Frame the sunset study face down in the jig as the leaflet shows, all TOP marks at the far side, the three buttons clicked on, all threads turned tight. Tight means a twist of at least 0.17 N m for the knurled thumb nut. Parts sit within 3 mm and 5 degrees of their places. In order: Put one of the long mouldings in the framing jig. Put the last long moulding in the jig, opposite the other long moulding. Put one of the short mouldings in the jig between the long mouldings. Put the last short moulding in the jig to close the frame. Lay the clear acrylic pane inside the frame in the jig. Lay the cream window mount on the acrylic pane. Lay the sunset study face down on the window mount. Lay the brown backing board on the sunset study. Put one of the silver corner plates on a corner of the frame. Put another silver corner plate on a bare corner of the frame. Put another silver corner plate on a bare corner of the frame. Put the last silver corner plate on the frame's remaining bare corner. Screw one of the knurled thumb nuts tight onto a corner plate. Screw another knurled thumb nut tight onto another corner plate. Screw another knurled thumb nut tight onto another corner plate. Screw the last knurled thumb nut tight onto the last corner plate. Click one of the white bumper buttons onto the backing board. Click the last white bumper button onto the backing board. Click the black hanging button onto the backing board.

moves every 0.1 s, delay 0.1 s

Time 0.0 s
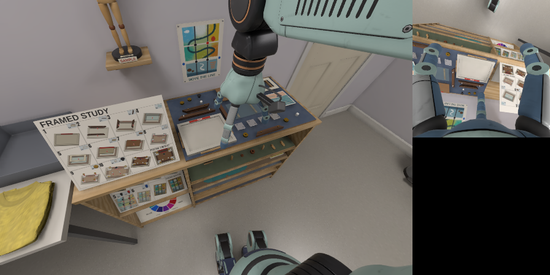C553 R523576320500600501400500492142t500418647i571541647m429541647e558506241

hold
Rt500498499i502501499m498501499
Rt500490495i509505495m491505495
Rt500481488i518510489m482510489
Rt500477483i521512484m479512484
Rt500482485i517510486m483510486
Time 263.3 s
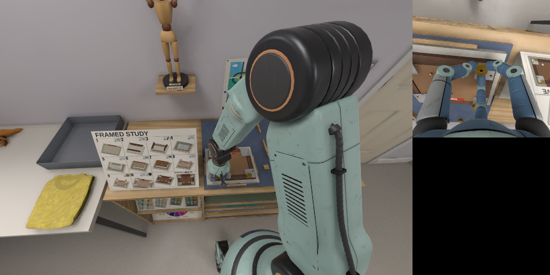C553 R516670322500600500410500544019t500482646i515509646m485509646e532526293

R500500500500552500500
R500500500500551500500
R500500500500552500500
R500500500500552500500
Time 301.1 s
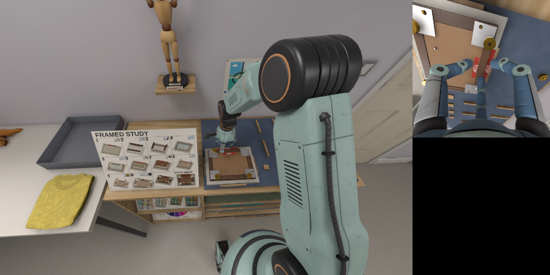C553 R525661361500600499521501598038t500473647i523514646m477514647e540534305

R505501563501484500500
R506501563501484500500
R505500561501484500500
R504501557501486500500
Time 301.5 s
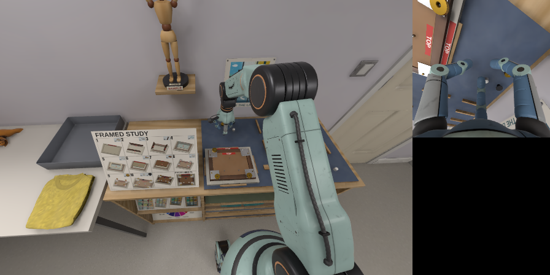C553 R527661389500600499496501600038t500473647i523514646m477514647e541551318

R504504547502489500500
R503508536502491500500
R501512522501494500500
R500515509
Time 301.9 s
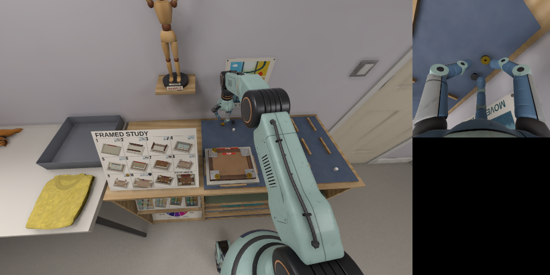C553 R529663410500600499478501597038t500473647i523514646m477514647e542573328

R500510503
R500503501
hold
hold
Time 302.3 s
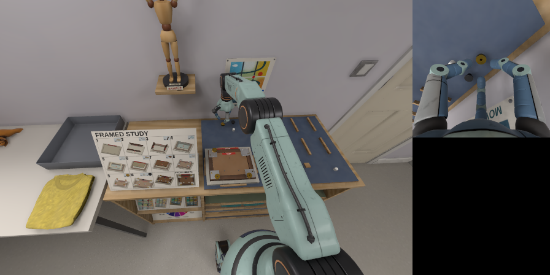C553 R529667412500600500476501597038t500473647i523514646m477514647e542580330

R500506500
R500512499
R500518499
R499520500
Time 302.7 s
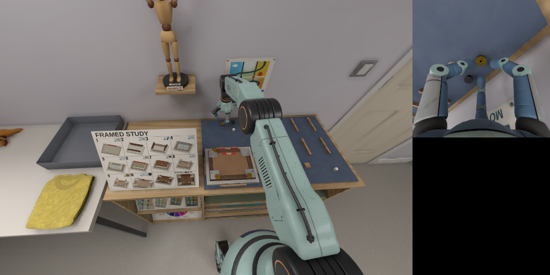C553 R529670412500600500476501597038t500473647i523514646m477514647e542582330

R500518500
R500513500
R500506501
R500502500
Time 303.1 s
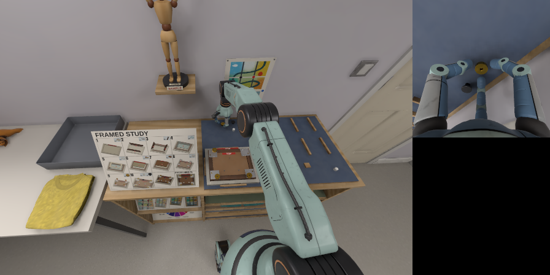C553 R529677412500600500476501597038t500473647i523514646m477514647e542586331

hold
Rt500506500i495497500m506497500
Rt500512500i490494500m511494500
Rt500512500i490494500
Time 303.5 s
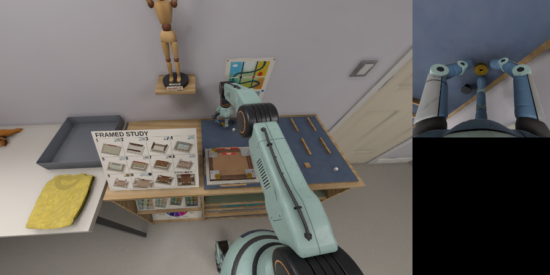C553 R529677412500600500476500597036t500474647i523513646m477513647e542586331

Rt500503499i497498499m504497498
Rt500504497i494496496m507496496
Rt500508495i489493493m512493493
Rt500510495i487493493m512493493
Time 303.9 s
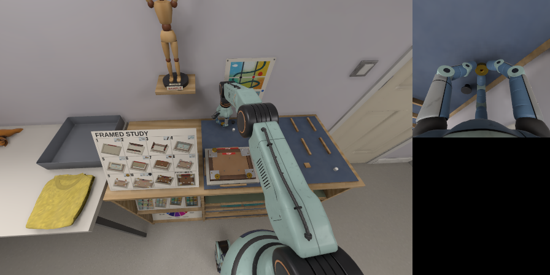C553 R529677412500600500476500597020t500482646i516509646m485509646e542586331

Rt500509496i488494494
hold
hold
R500491500
